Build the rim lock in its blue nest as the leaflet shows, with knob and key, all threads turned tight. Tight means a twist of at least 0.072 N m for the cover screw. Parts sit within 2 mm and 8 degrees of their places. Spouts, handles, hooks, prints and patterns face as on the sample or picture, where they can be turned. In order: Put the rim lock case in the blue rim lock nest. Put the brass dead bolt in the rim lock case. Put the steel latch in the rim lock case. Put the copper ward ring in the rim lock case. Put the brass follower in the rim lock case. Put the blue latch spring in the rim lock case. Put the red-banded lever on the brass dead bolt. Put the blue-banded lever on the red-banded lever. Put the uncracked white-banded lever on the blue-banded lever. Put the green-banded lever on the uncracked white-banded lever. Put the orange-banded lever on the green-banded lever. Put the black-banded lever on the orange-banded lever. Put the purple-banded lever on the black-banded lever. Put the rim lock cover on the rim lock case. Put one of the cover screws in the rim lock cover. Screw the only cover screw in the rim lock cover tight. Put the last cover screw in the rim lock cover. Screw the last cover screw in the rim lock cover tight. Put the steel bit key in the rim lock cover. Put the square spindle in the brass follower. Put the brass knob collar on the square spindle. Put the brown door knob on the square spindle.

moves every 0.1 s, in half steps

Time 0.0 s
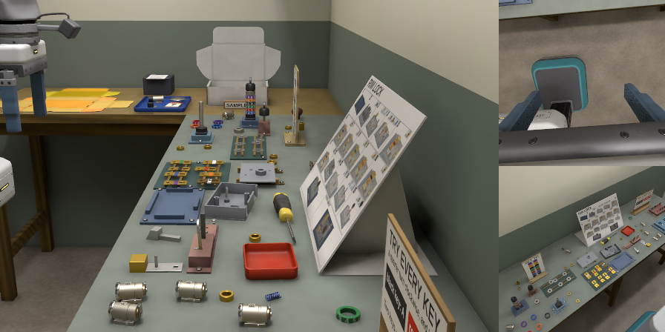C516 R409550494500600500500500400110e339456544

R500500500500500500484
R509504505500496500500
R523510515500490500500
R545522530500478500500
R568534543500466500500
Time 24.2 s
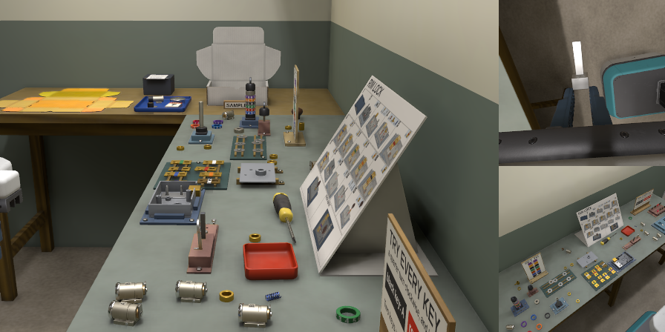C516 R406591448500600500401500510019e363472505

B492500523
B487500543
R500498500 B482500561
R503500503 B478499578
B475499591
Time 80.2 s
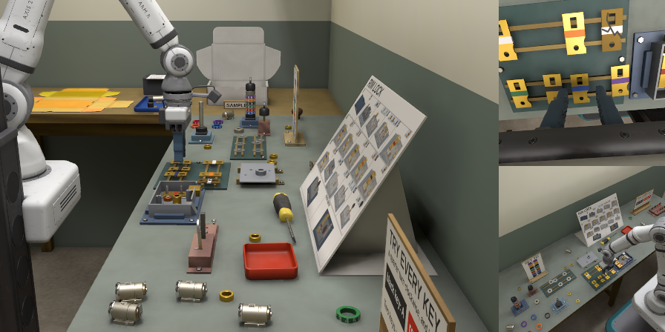C516 R460596593500600499499499400036e405463578

hold
hold
R500514500502498499497
R498528501
R498538501
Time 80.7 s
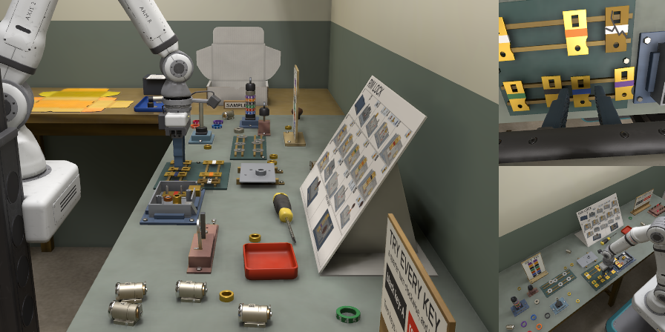C516 R460600593500600500500500400033e408464579

R500538500
R500530500
R500518500
R500508500
hold
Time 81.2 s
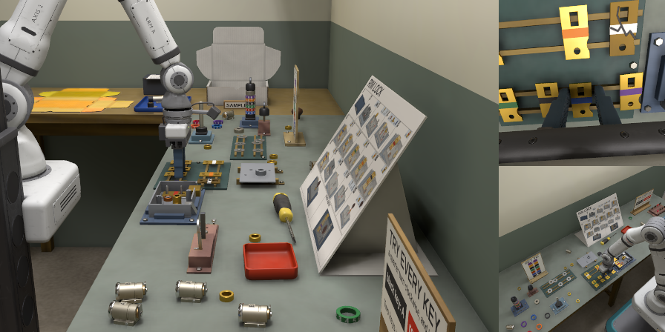C516 R460605593500600500500500400033e413467581

hold
R500500500500500500467
hold
hold
hold
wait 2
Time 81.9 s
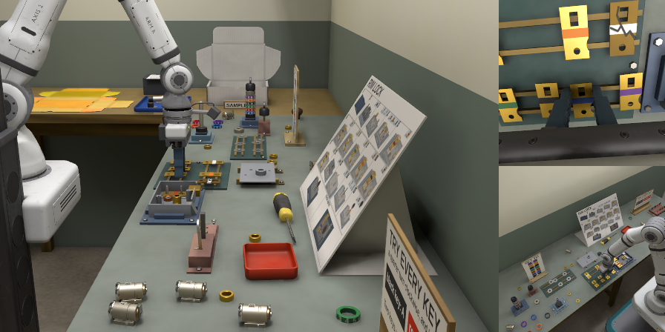C516 R460605593500600500500500400027e413467581

R500482500
R501460492
R504444458
R508444421
R511462390
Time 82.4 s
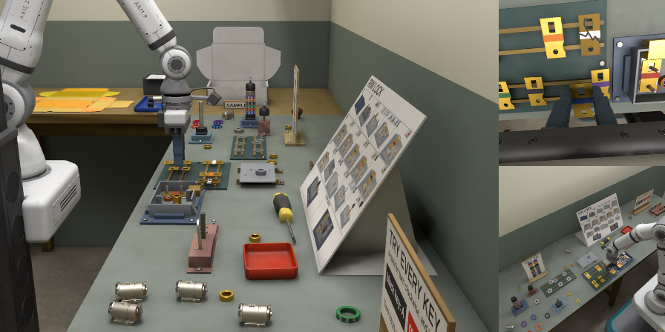C516 R461595585500600501500501400027e405462575

R513484379
R512502385
R510512404
R506522438
R503526469
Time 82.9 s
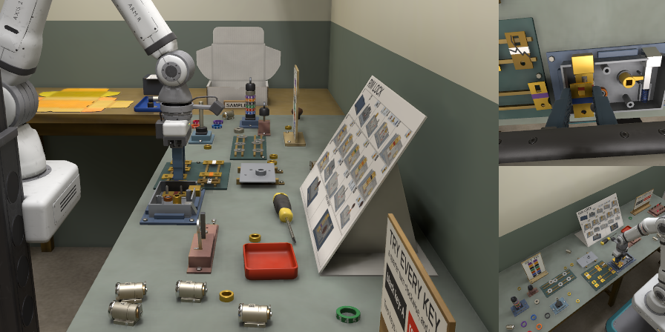C516 R464595559500600501500501400027e407463565

R501518492
hold
R500500500
R500500500
hold
R498502501
R498504501500502503500
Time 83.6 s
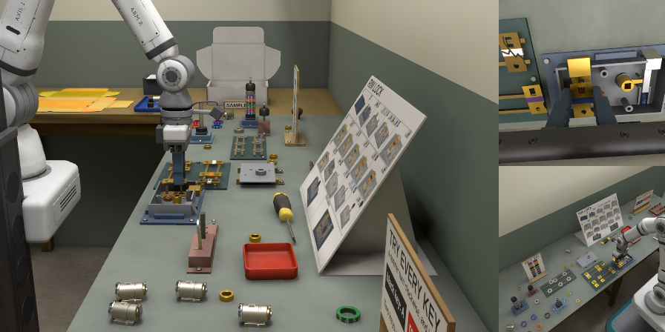C516 R464598558500600500500500400027e409464564

R500510500
R501516502
R500522500
R500524500
R500522500
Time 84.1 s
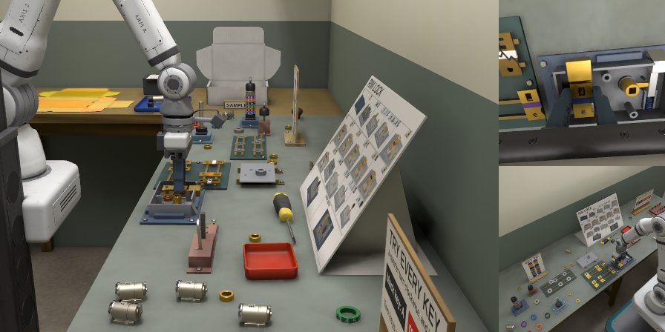C516 R464602558499600500499500400027e413466564

R500516500
R500508500
hold
hold
hold
R498500501500500500510
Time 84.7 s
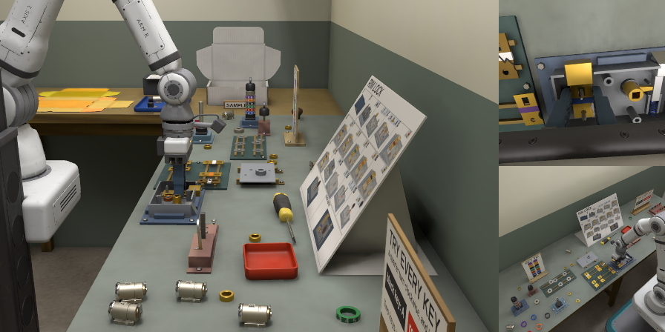C516 R464605558499600500499500400027e415467563

R498500501500500500505
hold
R500500500
hold
hold
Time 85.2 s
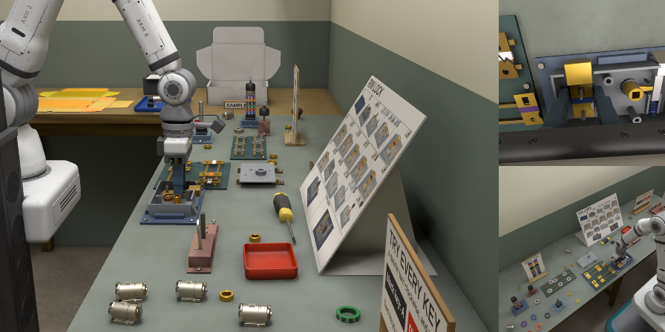C516 R464605558499600500499500400032e415467563

R500480500
R501460504
R508448529
R518450560500500500504
R528464595
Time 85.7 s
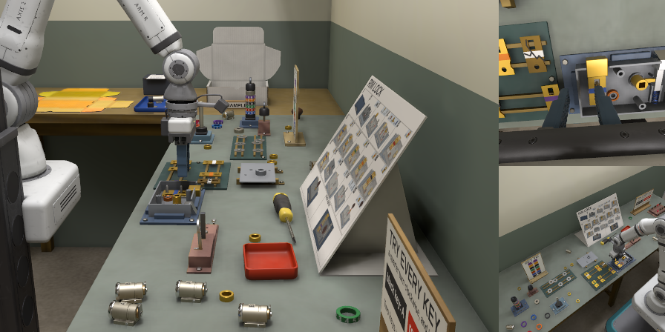C516 R466594567499600500499500400036e408464567

R536482617
R539494628
R538498629
R536500630502498499500
R537502627
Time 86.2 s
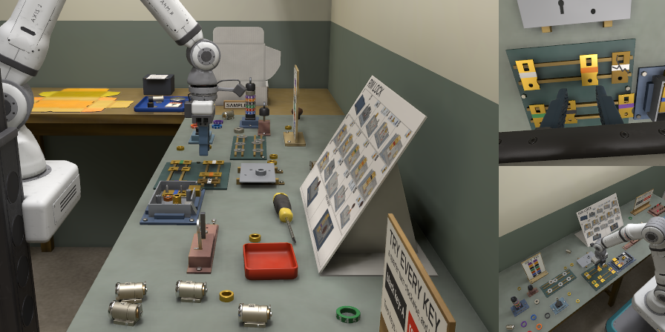C516 R476592600499600499500499400036e413466580

R534506614
R527510594
R522516565
R513518538
R505512516
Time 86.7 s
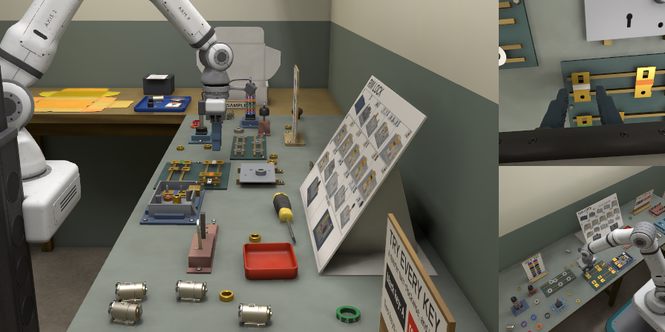C516 R481596619499600500500500400036e419472591

R501504504
hold
hold
R502512499
R500528497
R502538499
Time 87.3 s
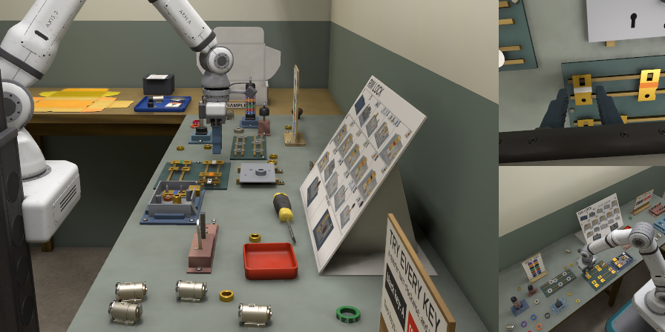C516 R481599619500600500500500400036e421474592

R502538499
R502528499500500497500
R499518498
hold
R500504500
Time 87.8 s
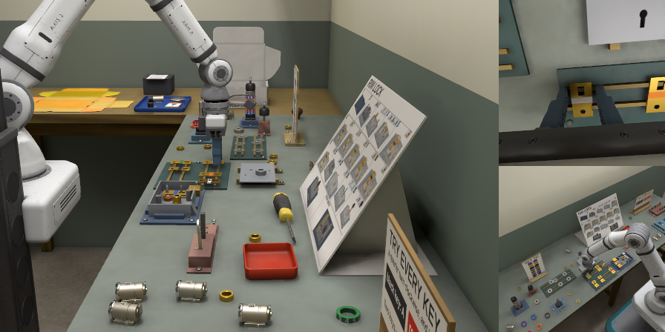C516 R481605619501600500500500400036e425476593

hold
R500500500500500500464
hold
hold
hold
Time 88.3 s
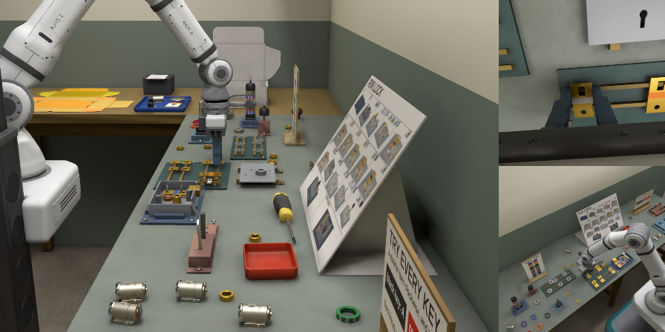C516 R481605619501600500500500400028e425476593

hold
hold
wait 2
R500482500
R498462491
R488446460
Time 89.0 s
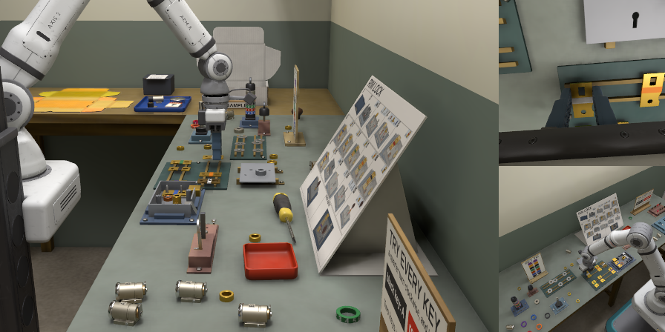C516 R481600617501600500500500400027e423474592

R477446424
R467462393
R463480378
R462494374
R462498374498500501500
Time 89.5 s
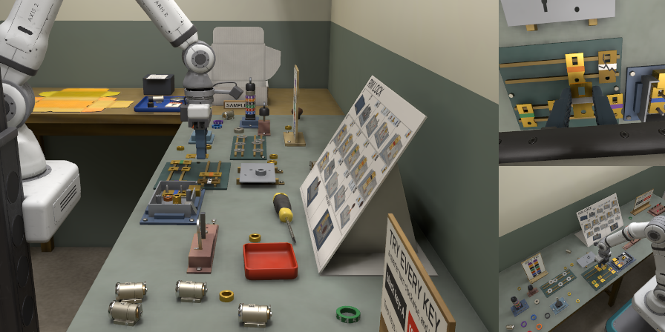C516 R472593588501600501500501400027e411465578

R462500374
R464502377
R467508390
R472514409
R483520444
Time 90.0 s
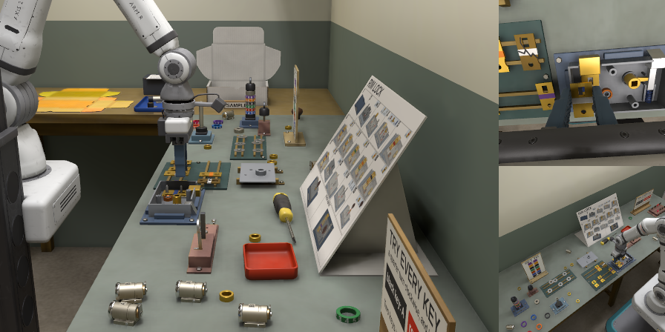C516 R465594561501600501500501400027e406463566

R493524472
R498518491
hold
hold
hold
hold
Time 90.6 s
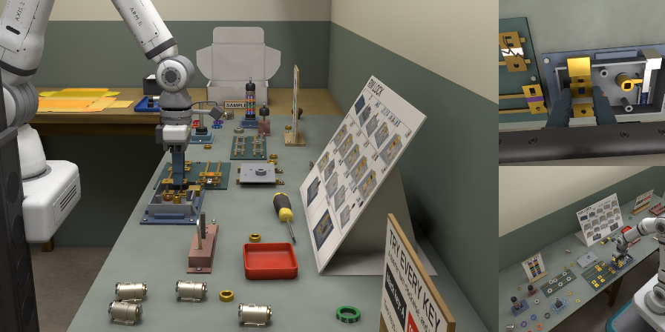C516 R464598558500600500500500400027e409464564

R501504502
R500510503498500501500
R500514500
R500520500
R500524500
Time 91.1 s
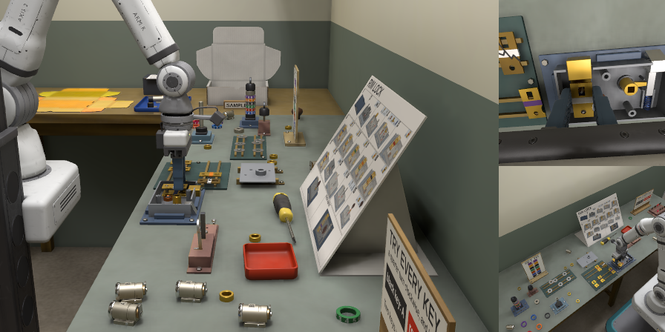C516 R464602558500600499500499400027e411465564

R500520500
R500512500
R500506500
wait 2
R500500500
R500500500500500500510
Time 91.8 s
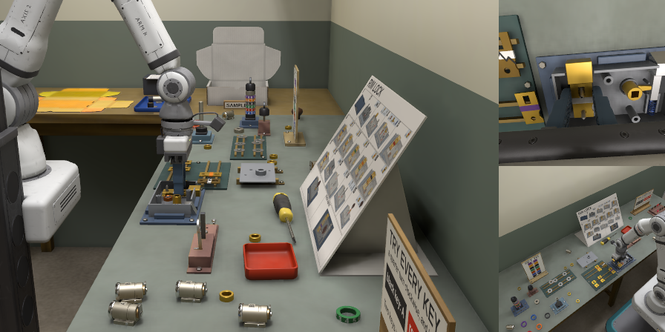C516 R464604558500600499500499400027e414466564

R498500501500500500505
hold
R500498500
hold
hold
hold
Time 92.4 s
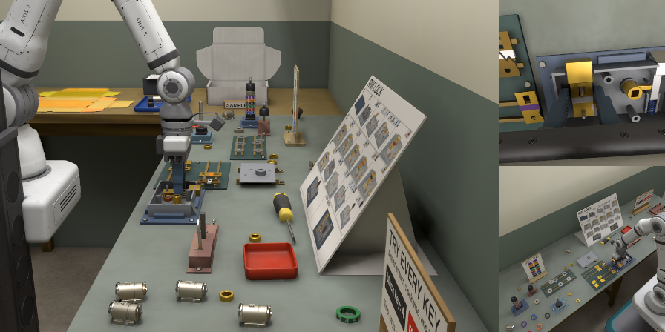C516 R464604558500600499500499400032e414466564

R500482500
R500464503
R497452531
R496454565500500500504
R495468599
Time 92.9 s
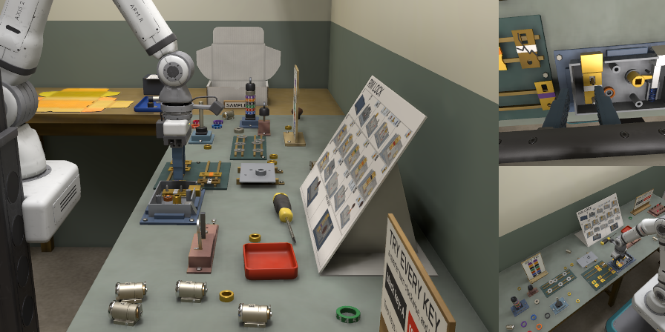C516 R463595565500600499500499400033e406463567

R496482619
R495494627
R495498630
R494500629
R496502625503502500500
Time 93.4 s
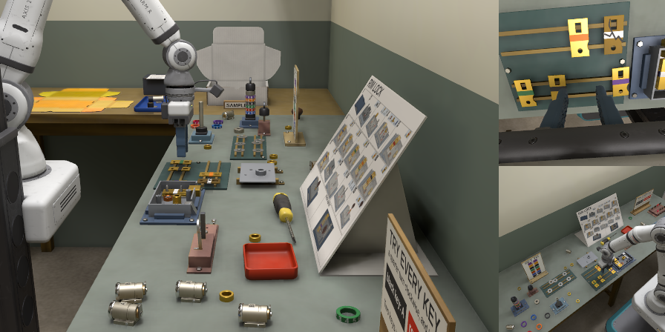C516 R462592597500600499500499400036e404463580

R496506612
R498510592
R498514564
R499516537
R501512517
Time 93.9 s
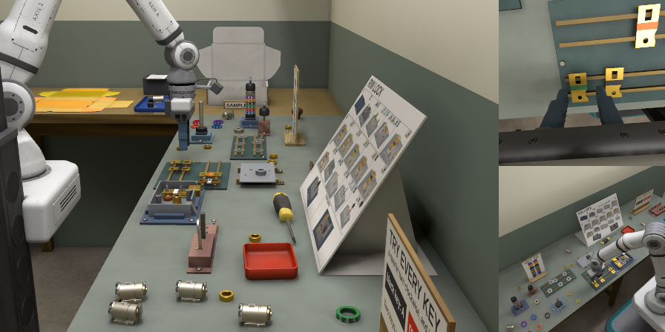C516 R460595618500600499499499400036e407466590

hold
hold
hold
R499514498
R499528498
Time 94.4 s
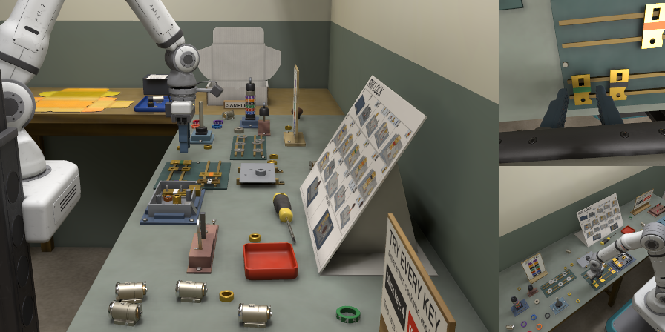C516 R460598619500600500499500400036e408466590

R500536500500498500500
R500536500
R498530501
R500518500
R500508500
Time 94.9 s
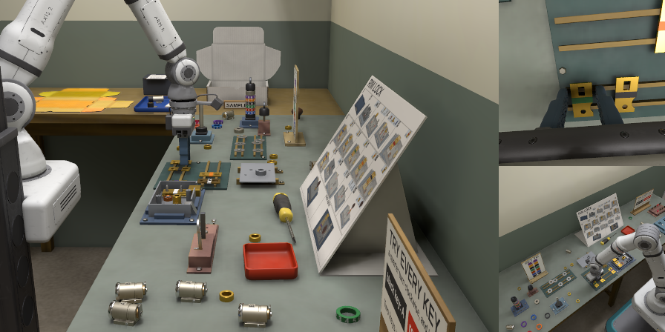C516 R460605619500600500500500400036e414470593

hold
hold
R500500500500500500464
hold
hold
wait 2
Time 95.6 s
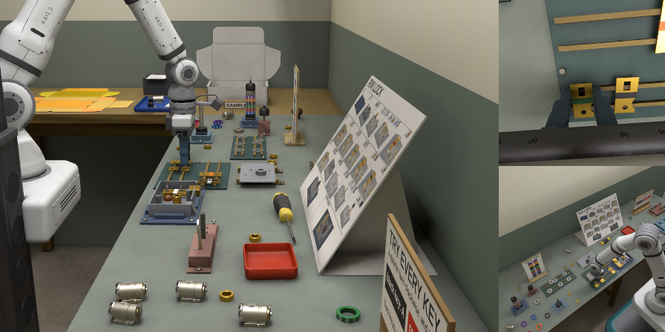C516 R460605619500600500500500400027e414470593

hold
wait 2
R499482498
R501462492
R501448460
R504448425
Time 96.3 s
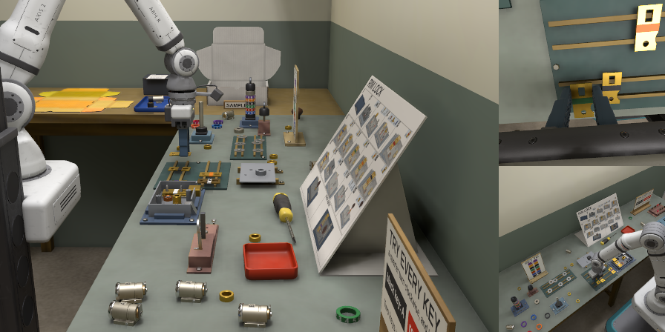C516 R461597614500600500500500400027e409466589

R505462395
R507478378
R506492371
R505498370
R506500371
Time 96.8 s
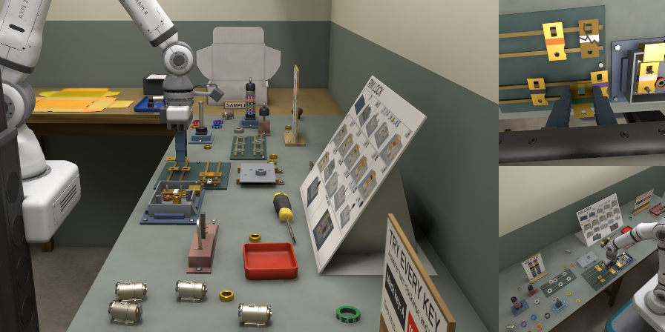C516 R462593581500600501500501400027e404462574

R507502376
R506508390
R504514409
R503522443
R503524472
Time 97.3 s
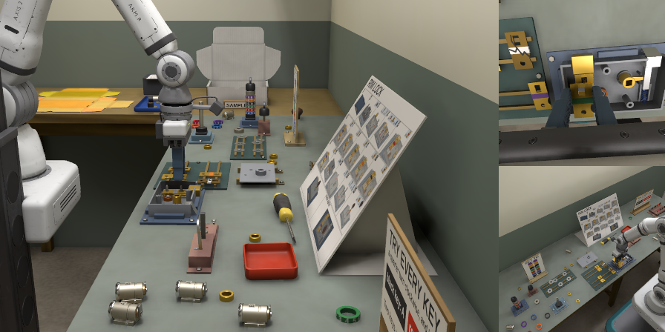C516 R464596558500600500500500400027e407463565

R501516492
R502506499
hold
hold
R500502500
R500504500500502503500
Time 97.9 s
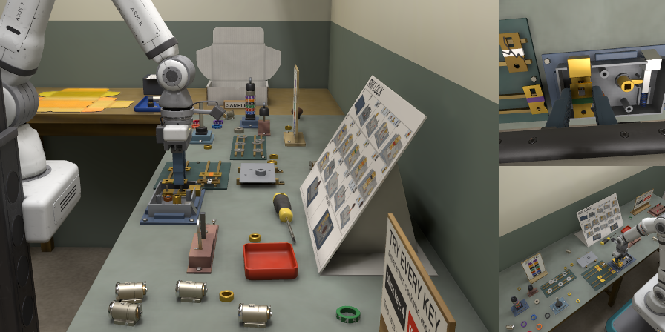C516 R464598558500600500500500400027e409464564

R500508500
R501514502
R498518501
R498520501
R500516500
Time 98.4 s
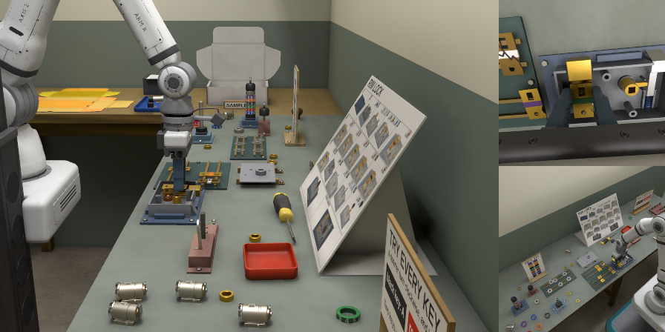C516 R464602558499600500499500400027e412466564

R500512500
R500506500
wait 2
R500500500
R500500500500500500510
R500500500500500500505
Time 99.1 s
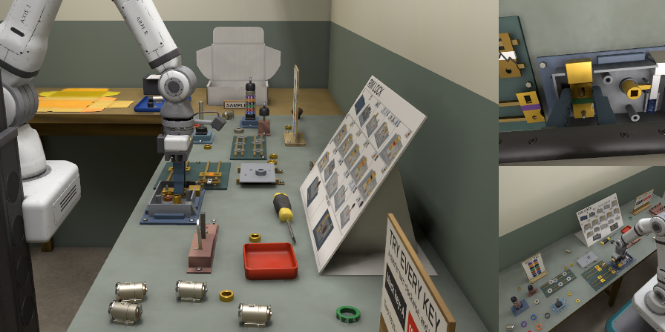C516 R464603558499600500499500400027e414466564

hold
hold
hold
hold
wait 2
R500484500
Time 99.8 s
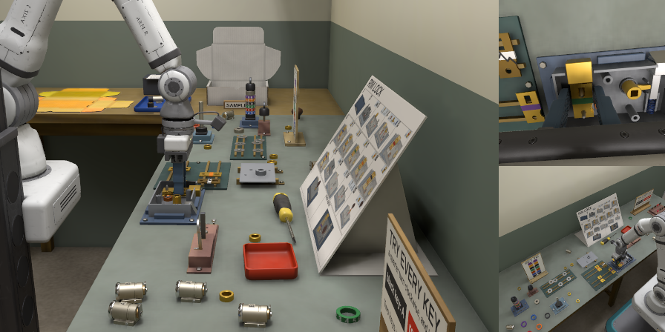C516 R464603558499600500499500400032e414466564

R501468502
R509456521
R524456545500500500504
R539466574
R546480591
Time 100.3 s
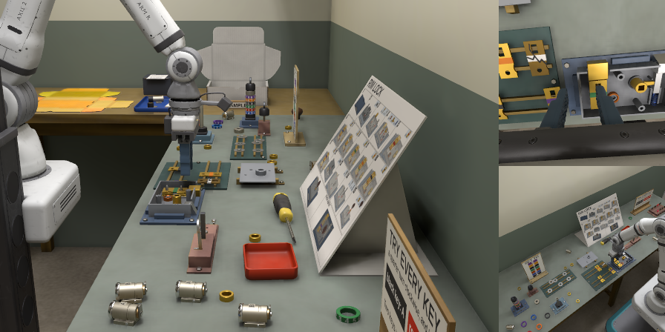C516 R468594567499600500499500400036e409464568

R548494600502500499500
R548500597
R541506582
R533510566
R521514545
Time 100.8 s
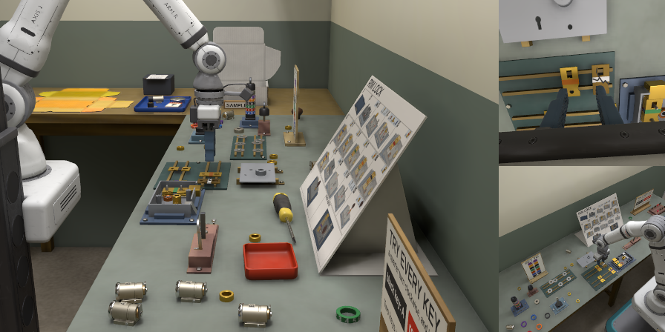C516 R479594590499600500499500400036e416468578

R513516526
R506510511
hold
hold
hold
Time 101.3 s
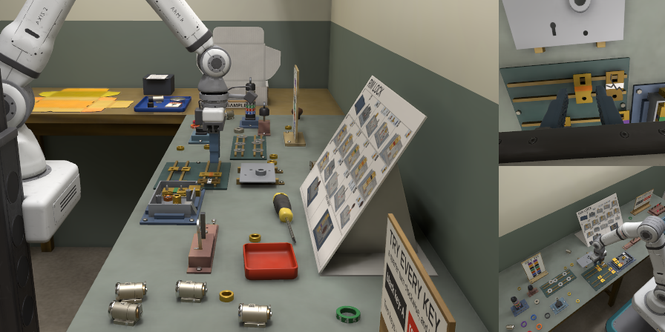C516 R481596594500600500499500400036e419469579

hold
R499514498
R500528497499500498500
R500536497
R499536498
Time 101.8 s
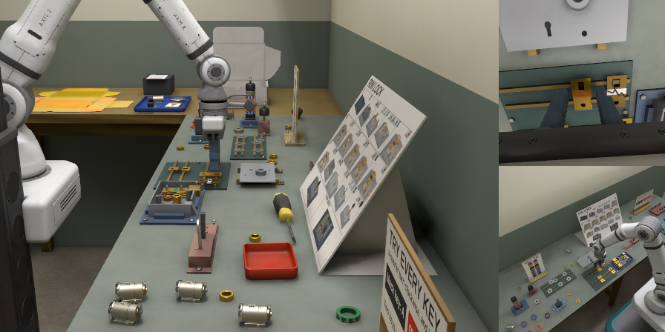C516 R481601593500600500499500400036e421471580

R500530500
R500520500
hold
R500502500
hold
R500500500500498500464
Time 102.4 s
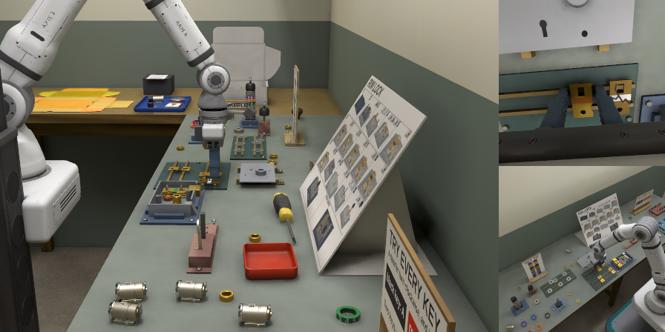C516 R481605593500600500499500400036e424473581

hold
R500500500500500500500
hold
hold
hold
R500486500
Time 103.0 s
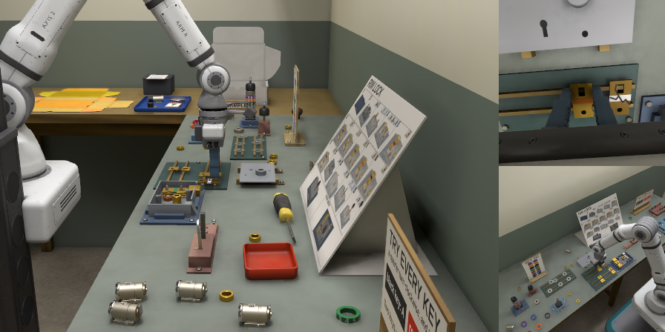C516 R481605593500600500499500400027e424473581

R496468495
R487450474
R475446451
R461458423
R453476407
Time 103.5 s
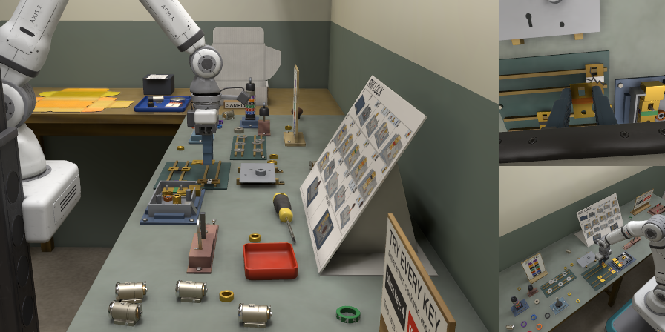C516 R476594583501600500499500400027e414466575

R449490399
R452498403
R459508418
R467514434
R481520461
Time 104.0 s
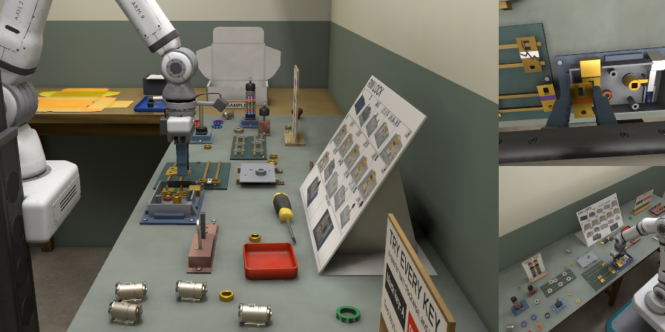C516 R466594562500600500499500400027e407463565

R492522484
R499516496
hold
hold
hold
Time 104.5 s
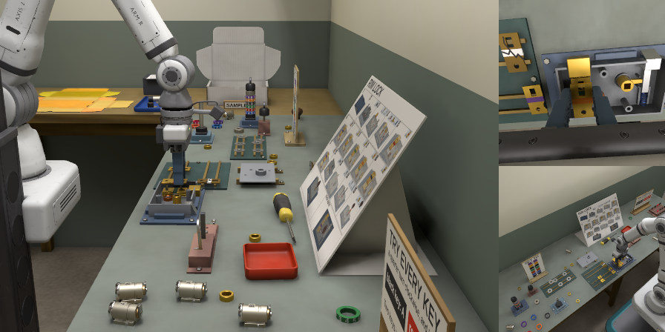C516 R464598558500600500499500400027e409464564

hold
R498502501500502503500
R498508501
R501514502500500500500
R500516500
R500516500
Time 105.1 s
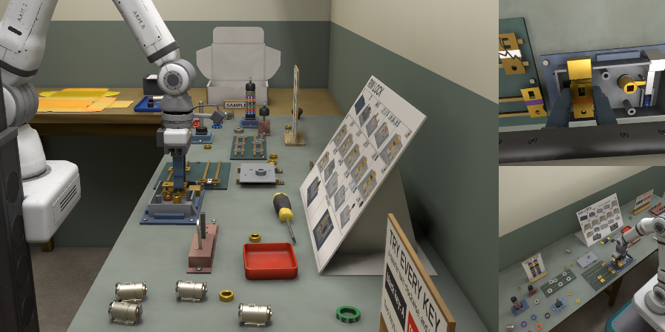C516 R464600558500600500499500400027e411465564

R500514500
R500510500
hold
R500502500
hold
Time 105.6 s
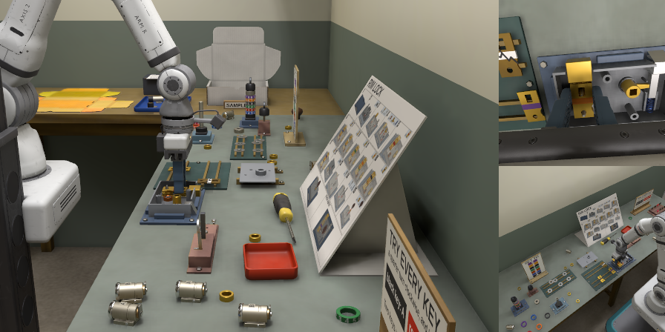C516 R464602558500600500499500400027e413466564

hold
R500500500
R500498500500500500510
R500498500500500500505
hold
hold
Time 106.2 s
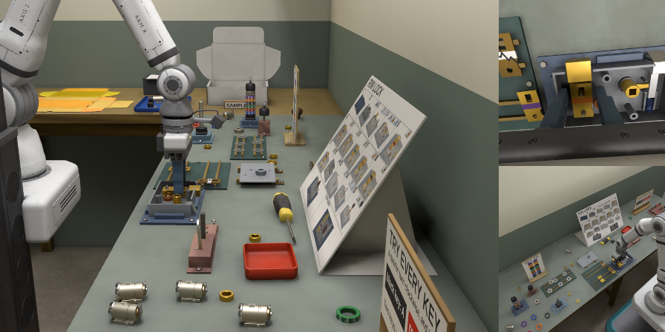C516 R464602558500600500499500400037e413466564

hold
hold
hold
hold
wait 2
R500484500
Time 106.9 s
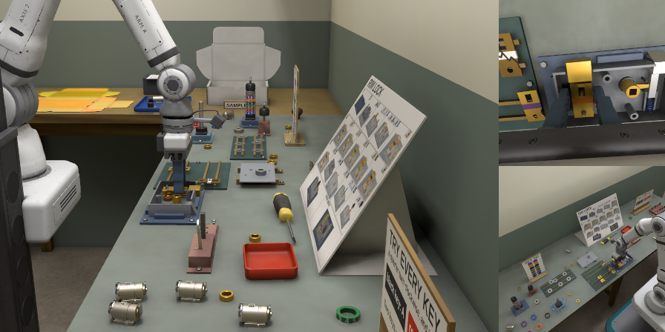C516 R464602558500600500499500400032e413466564

R499466506500500500504
R496456537
R497460572
R495472602
R494486616500502500500
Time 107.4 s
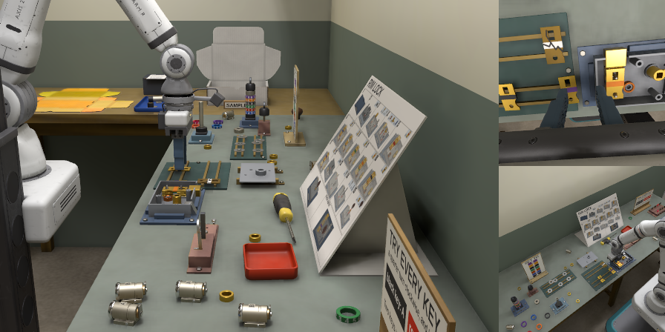C516 R463593574500600499499499400036e404462570

R493496622
R493500619
R495504605503502500500
R497510585
R497514557
